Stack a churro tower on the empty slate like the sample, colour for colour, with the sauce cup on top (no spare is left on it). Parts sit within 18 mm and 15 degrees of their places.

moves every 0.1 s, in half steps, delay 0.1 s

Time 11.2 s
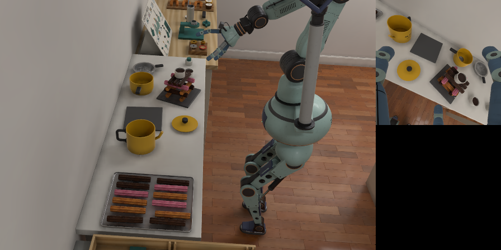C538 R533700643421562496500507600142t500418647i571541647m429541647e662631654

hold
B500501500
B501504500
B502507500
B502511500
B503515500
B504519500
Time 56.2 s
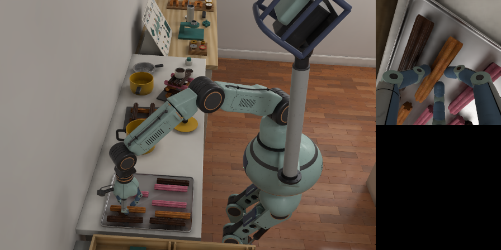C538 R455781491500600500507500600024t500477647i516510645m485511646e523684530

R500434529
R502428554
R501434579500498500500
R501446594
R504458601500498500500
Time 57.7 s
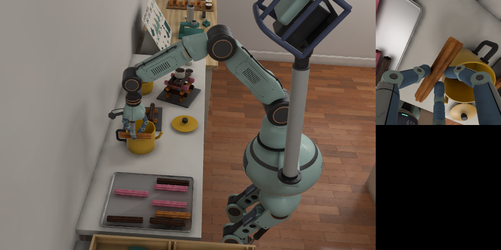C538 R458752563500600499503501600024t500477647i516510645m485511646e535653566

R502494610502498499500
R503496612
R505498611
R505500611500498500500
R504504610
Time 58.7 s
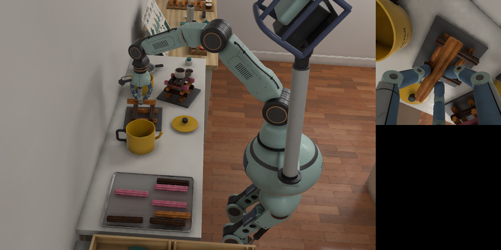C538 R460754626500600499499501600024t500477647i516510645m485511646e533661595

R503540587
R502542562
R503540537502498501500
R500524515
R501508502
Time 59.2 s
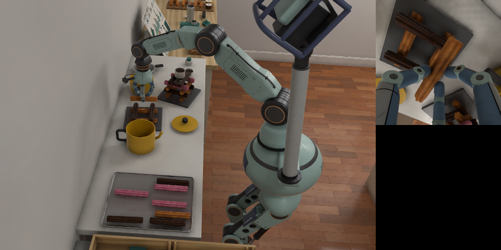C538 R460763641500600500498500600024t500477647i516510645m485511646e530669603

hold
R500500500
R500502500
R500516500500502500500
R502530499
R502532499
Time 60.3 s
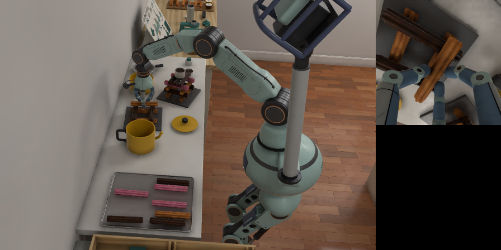C538 R460770641500600500499500600025t500477647i516511646m484511646e529672604

Ri505502501m494502501
R499496498i502501501
R499476498i501500500m499500500
R502454493
R508440470
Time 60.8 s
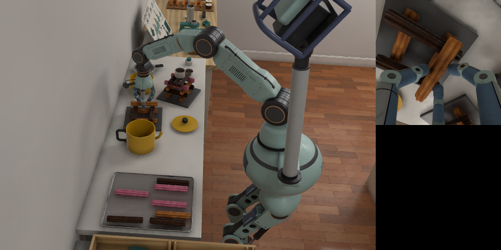C538 R460768641500600500499500600035t500475647i522513647m478513647e529671603

R512438442499502498500
R517448419
R522462406
R522474401
R523480397500502500500
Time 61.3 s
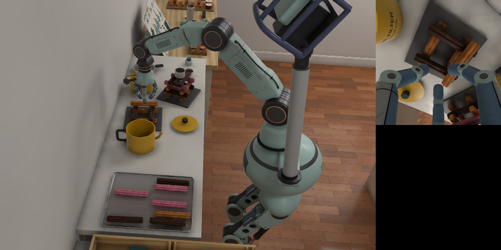C538 R464755624500600500500500600035t500475647i522513646m478513647e536658593

R523486397
R523490397
R524494394498502499500
R524496394
R524498394
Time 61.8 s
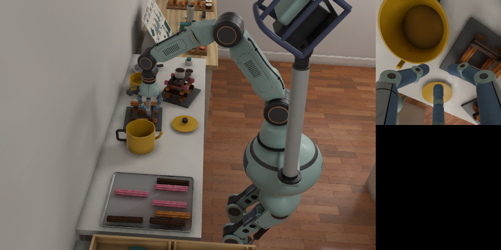C538 R471751596499600500501500600035t500475647i522513646m478513647e544647580

R523502397
R523504397499502498500
R522504395
R523506397
R525508396
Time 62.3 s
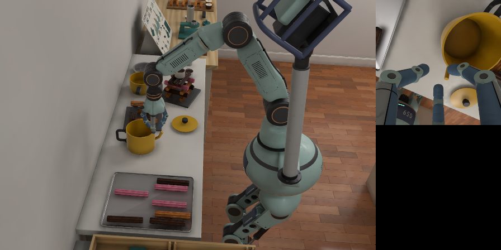C538 R477752568500600501503499600035t500475647i522513646m478513647e549642569

R524510394498502501500
R523512397
R523514397
R523514397
R525516396499502498500
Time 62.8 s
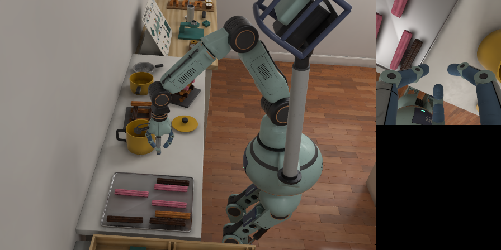C538 R484755539499600500504500600035t500475647i522513646m478513647e550642559

R526520398
R523522397
R524524399
R524528399498502501500
R522532401
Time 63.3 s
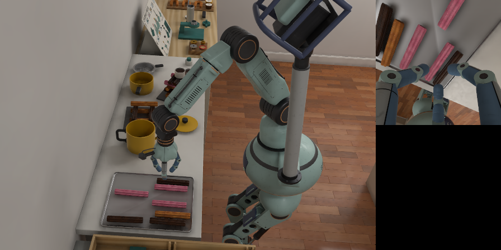C538 R491761508500600500505500600035t500475647i522513646m478513647e548647544

R522538408
R519542419
R515540439500502500500
R509536462
R505522482
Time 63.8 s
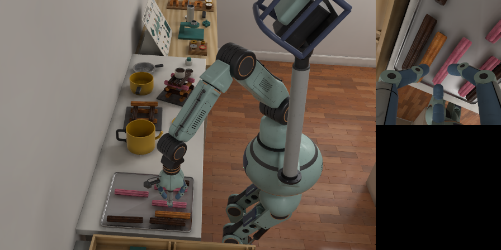C538 R496771487500600501506499600035t500475647i522513646m478513647e544655531

hold
hold
hold
R502524501
R502546501
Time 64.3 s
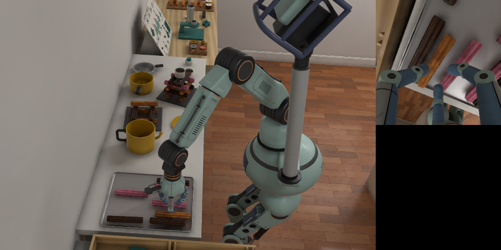C538 R496773486500600500506500600035t500475647i522513646m478513647e544655531

R502548501
R502536499
R500520500
R500506500
hold
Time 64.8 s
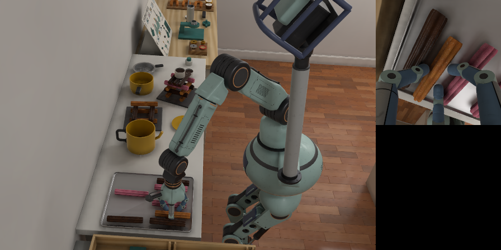C538 R497783486500600500506500600035t500475647i522513646m478513647e541660528

Rt500501500i496498500m504497500
hold
Ri496498500m504497500
Ri496498500m505498500
Rt500503499i498499499m503499499
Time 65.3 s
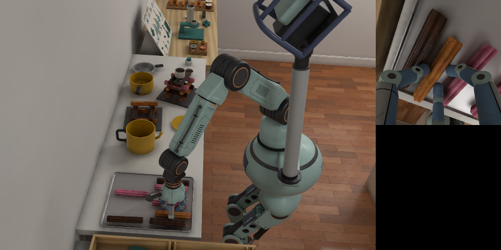C538 R497783486500600500506500600029t500475647i518511647m482510647e541660528

Rt500505499i496497498m505497498
hold
R500500500t500505498i496497498
R500494500
R499474502
R496452507t500504499i498498499
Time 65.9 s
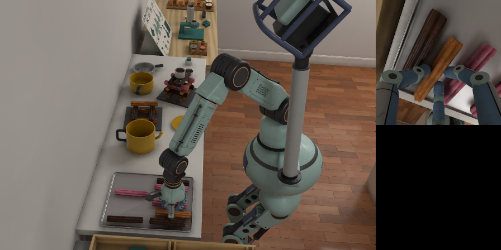C538 R497782486500600500506500600024t500477646i515510645m485510646e541660528

R491438534
R483436562
R477442584
R474452594499498498500
R472460600
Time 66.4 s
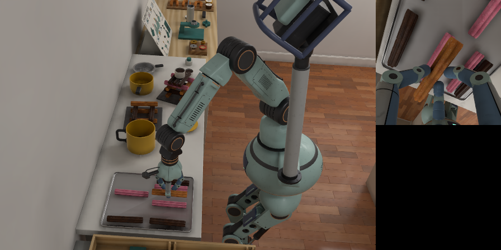C538 R493766501500600500506500600024t500477647i515510645m485510646e546650539

R471466603500498500500
R471470603
R471472605502498499500
R472476607
R471478605502498501500
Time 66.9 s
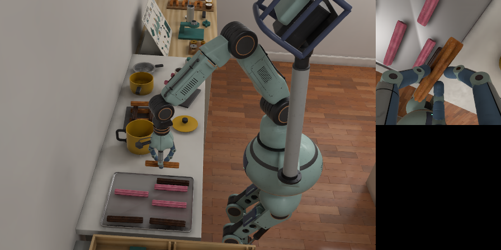C538 R485757529500600499504501600023t500477647i515510645m485510646e549644554

R471480605501498502500
R471482605
R472486607502498499500
R470488607
R469490605500498500500
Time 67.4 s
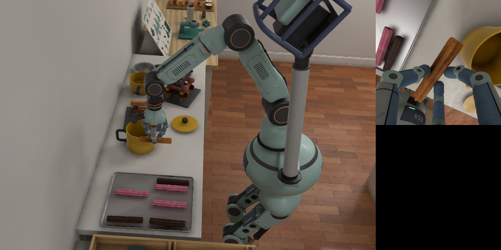C538 R477752558500600499502501600023t500477647i515510645m485510646e549642565

R472492607
R470494609502498501500
R472498607502498501500
R470502609
R472506609500498500500
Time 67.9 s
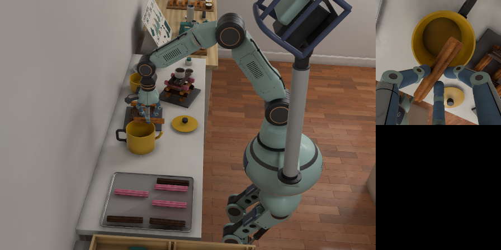C538 R469751587500600499501501600023t500477647i515510645m485510646e544646575

R472512607
R473520604502498501500
R475532595502498501500
R477542582
R484546557
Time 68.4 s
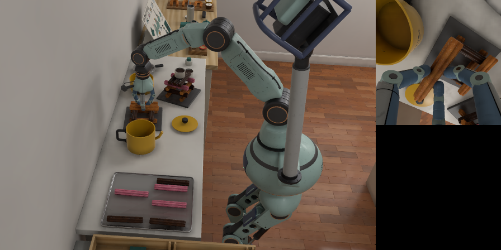C538 R462756615500600499499501600023t500477647i515510645m485510646e536656588

R492544530
R499528511
hold
hold
R499500498
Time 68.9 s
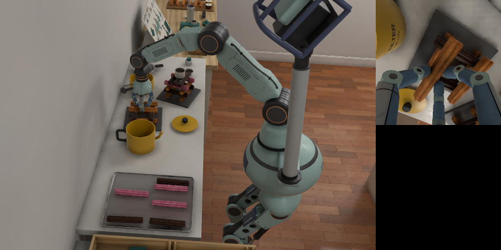C538 R460764621500600500499500600023t500477647i515510645m485510646e531663593

R498500499500498500500
hold
R500508500
R501524502
R501532502500498500500
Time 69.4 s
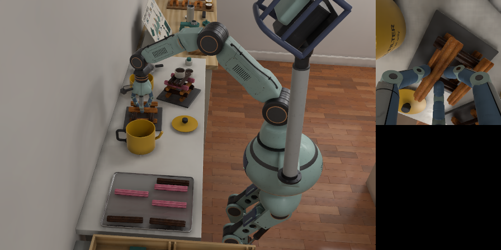C538 R460765621500600500498500600023t500477647i515510645m485510646e531663593

R500528500
R500518500
R500508500t500502499i502500500m499500499
R500502500t500499500i506502501m495502500
Rt500498500i507503501m493503501
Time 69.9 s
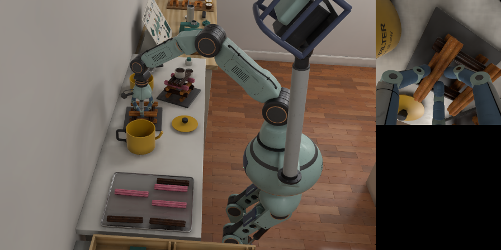C538 R460770621500600500497500600025t500477647i516510645m484510646e529666594

Rt500498500i506502501m493502501
Rm496501501
R500488500
R499464498
R499444484t500498500i502501500m499501500
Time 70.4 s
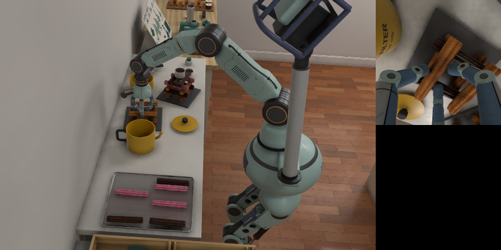C538 R460768621500600500497500600035t500475647i522513646m478513647e530665594

R499432461500502500500
R497436434i501501500m499501500
R497452413500502500500
R496468399500504500500
R495478395499504498500
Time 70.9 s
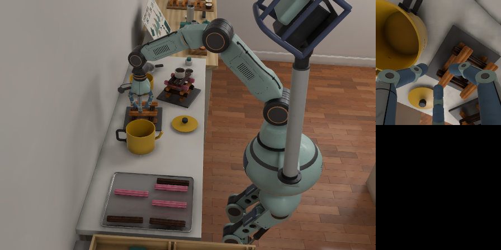C538 R460753602499600500499500600038t500473647i524514646m477513647e536655583

R495488395499504498500
R496494390
R497500394498504501500
R497504392498504501500
R497508392500504500500
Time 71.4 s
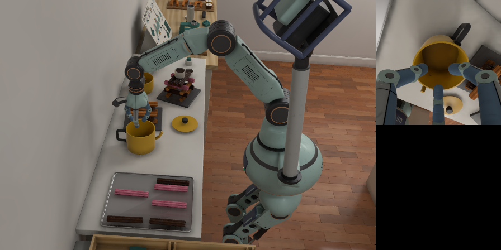C538 R459751576499600500503500600038t500473647i524514646m477513647e537652573

R497512394499504498500
R497514394
R497518394498504501500
R496522397
R496524397500504500500
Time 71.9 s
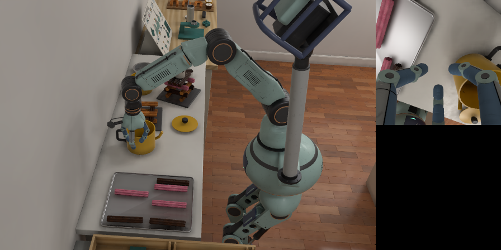C538 R458755547500600500506500600038t500473647i524514646m477513647e534654561

R496530399
R497536401498502501500
R499542406498504501500
R499546415
R498548432
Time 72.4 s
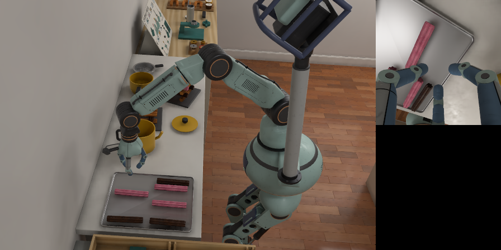C538 R457764520500600500509500600038t500473647i524514646m477513647e529662548

R499546454498502501500
R499532477
R500514492
hold
hold
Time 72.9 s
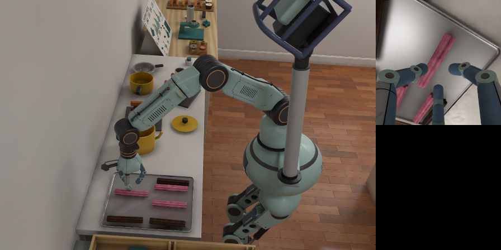C538 R457773511500600499510501599038t500473647i524514646m477513647e526670542

hold
hold
R500524500500498500500
R501546498
R501548498502498499500
R500536500
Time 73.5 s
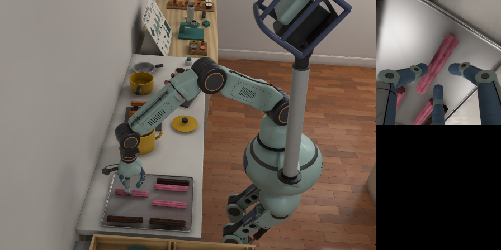C538 R457779511500600500509500600038t500473647i524514646m477513647e525672541

R501518502
hold
R500500500
Rt500505500i495497500m505497500
Ri492495500
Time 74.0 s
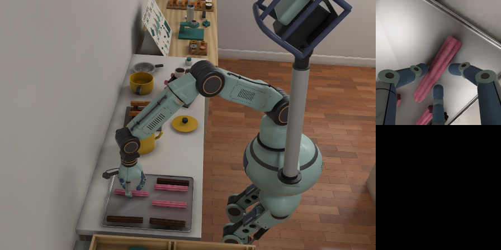C538 R457783511500600500509500600038t500473647i523514646m477513647e523674540

Rt500505500i496498500m505497500
Rt500500499i495497500m505497500
Rt500503498i497498498m504498498
Rt500505498i495496497m505497497
hold
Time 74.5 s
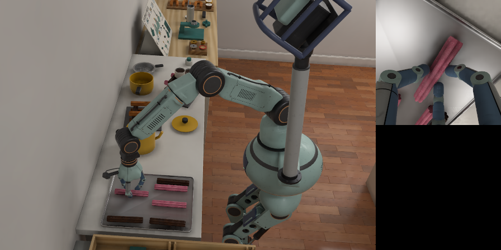C538 R457782511500600500509500600028t500476646i517511646m483511647e523674540

R500498500t500505499m503497498
R500492500
R500474500i498498499
R499452504500498500500
R497434524500490500500
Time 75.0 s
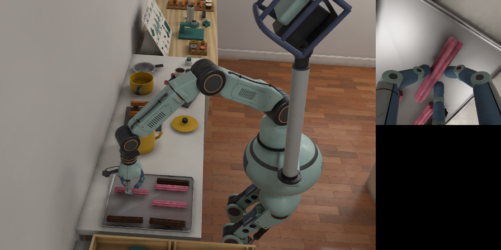C538 R457777511500600500508500600024t500477647i516510645m484510645e525671541

R495424545498482501500
R496430568498472501500
R494440583500466500500
R494452590502464499500
R494462590500464500500
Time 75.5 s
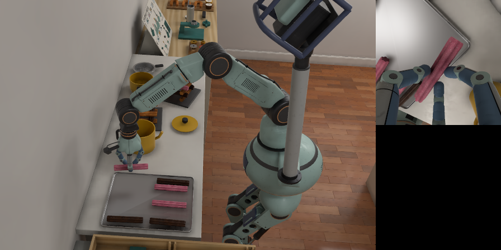C538 R456761528499600499486500599024t500477647i516510645m484510645e529662550

R492468592500462500500
R493472594500462500500
R494476592502464499500
R494480592502462499500
R492482590500462500500
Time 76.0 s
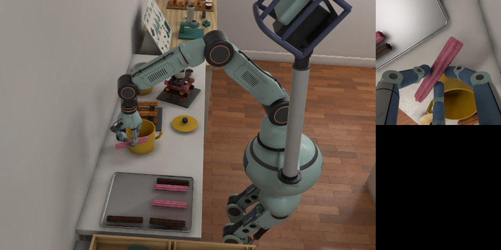C538 R454753553500600500453500588024t500477647i516510645m484510645e532656562

R492484592500462500500
R494488592500462500500
R494490592500462500500
R492492592501464502500
R492494592502464501500
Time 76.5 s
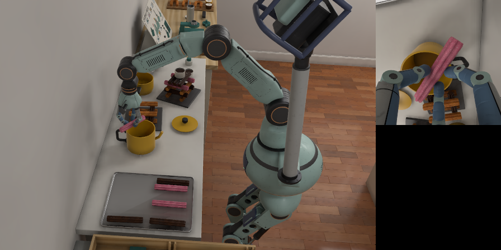C538 R452749578500600499424501565024t500477647i516510645m484510645e532656572

R494496592502462499500
R494498592500462500500
R494502592501462502500
R494506592501462502500
R493510594500462500500
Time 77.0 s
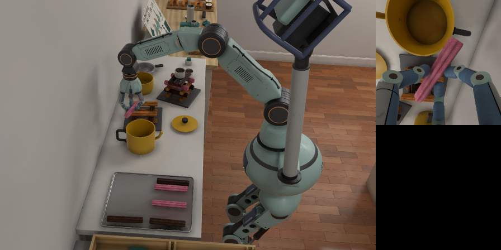C538 R450749605500600499405500532024t500477647i516510645m484510645e530661585

R494516592500464500500
R495524587502464501500
R495530579502468501500
R495534560500476500500
R497536539500484500500
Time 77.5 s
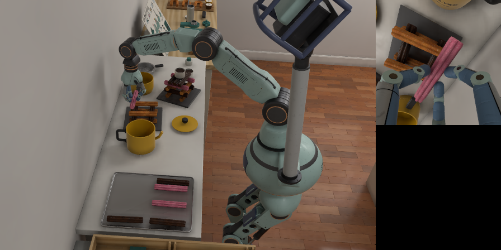C538 R449755627500600499400500502024t500477647i516510645m484510645e526672596

R499522517
hold
hold
R500500500
R500502500
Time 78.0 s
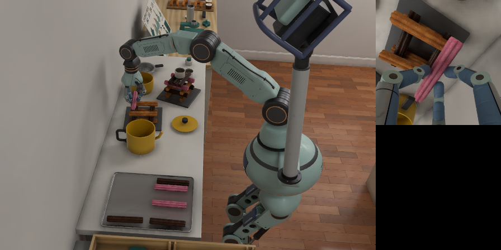C538 R449758629500600500400500499024t500477647i516510645m484510645e525674597

R500516500500498500500
R502530499
R502532499
R500524500
R500514500t500503499i500499500m500499500
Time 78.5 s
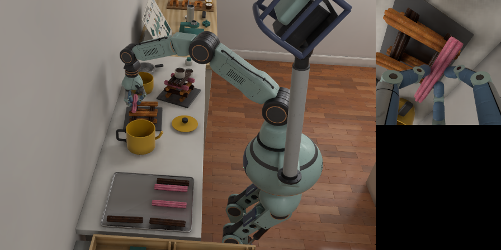C538 R449764630500600500400500498024t500477647i516510645m484510645e524675598

Rt500500499i503501501m496501501
Rt500498500i506502501m494502501
Rt500498500i506502501m494502501
Rt500498500i505502501m495502501
R499498498t500499500i502501500
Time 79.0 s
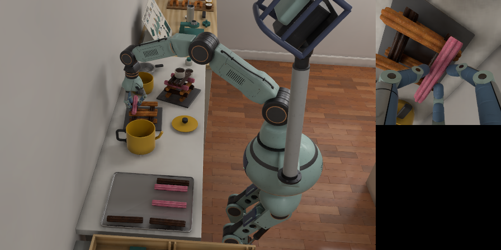C538 R449765630500600500400500498033t500475646i521512646m479512646e524676598

R501478496m499500500
R505458488500504500500t500498500i502501500m498501500
R513454460500516500500
R522462428500526500500m499501500
R530470407500534500500
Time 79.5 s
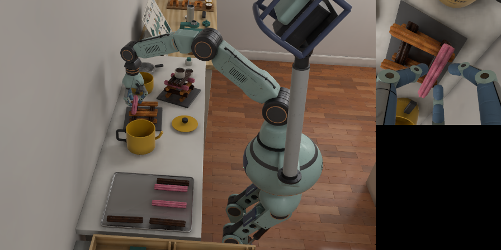C538 R451757623500600500400500506038t500473646i523513646m476514647e526670595

R534480400499536498500
R534486400499536498500
R534490398499538498500
R534492398499538498500
R534496398499538498500
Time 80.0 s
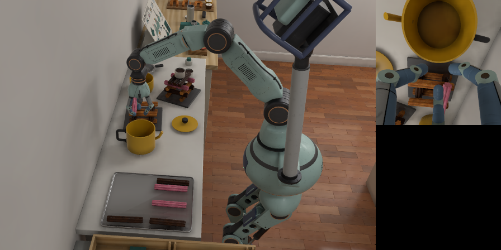C538 R461753593500600500409500542039t500473646i524514647m476514647e537653579

R534498398499536498500
R534500398500536500500
R534502398498538501500
R534502400498538499500
R534504398499538498500
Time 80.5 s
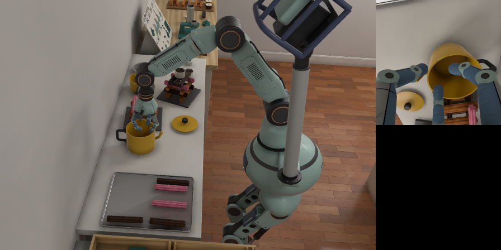C538 R470753569499600500427499568039t500473646i524514647m476514647e543647570

R535506395499538498500
R534508398500538500500
R534510400500538500500
R534514400498536499500
R532516400498536499500
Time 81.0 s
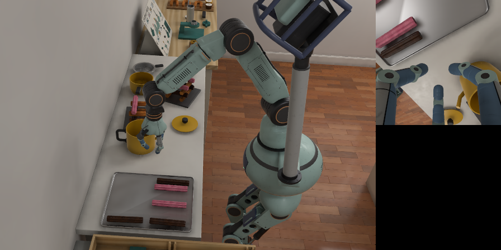C538 R479755541499600501455499589039t500473646i524514647m476514647e547644560

R534518400499538498500
R534522400500538500500
R533526402498536501500
R534532404498534501500
R530540412500532500500
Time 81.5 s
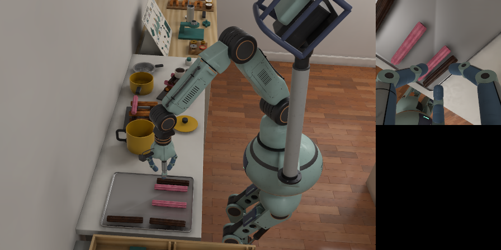C538 R488761513500600500488500599039t500473646i524514647m476514647e547646548

R525546425499528498500
R518546449498520499500
R512540469498512501500
R505524488
R501510496500502500500
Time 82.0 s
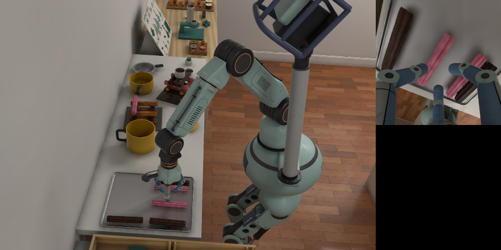C538 R494773498500600500507500600039t500473646i524514647m476514647e544652538

R500500500
hold
hold
hold
R500524500
R500548500
